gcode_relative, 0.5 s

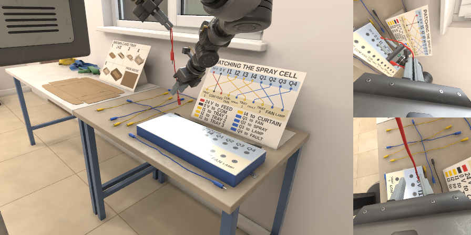R 587 45 918, 1 64 -77, 100 -1 0, 36. L 557 64 1158, 61 -37 -70, 50 -50 71, 2. Base. Camera -85 -599 1208, 66 64 -40, 70 -72 1

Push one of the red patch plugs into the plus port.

T2 G91 G1 X0.0 Y0.0 Z0.0 A0.0 B0.0 C0.0 S0.5
